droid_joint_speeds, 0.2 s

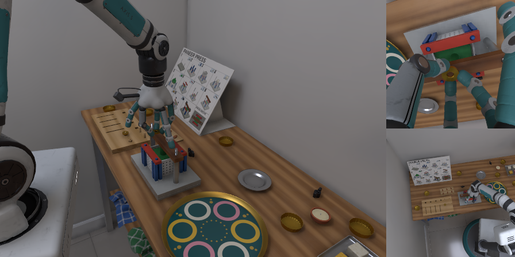R joints -43 10 119 0 51 6, 379 301 997, 0 1 -100, 81 59 0, 18, tips 0 -16 146, 89 -29 145, 10 14 147, -11 15 146, -95 -31 143. Torso joints 665. Base. Camera 282 -432 1416, 25 84 -49, 96 -27 3

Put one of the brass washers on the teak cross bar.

[0.51, -0.02, 0.05, 0.00, -0.03, -0.51, 0.98, 0.000, 0.000, 0.000, 0.000, 0.000, 0.000, 0.000, 0.000, 0.000, 0.000, 0.000, 0.000, 0.000, 0.000, 0.000, 0.000, 0.000, 0.000, 0.00]
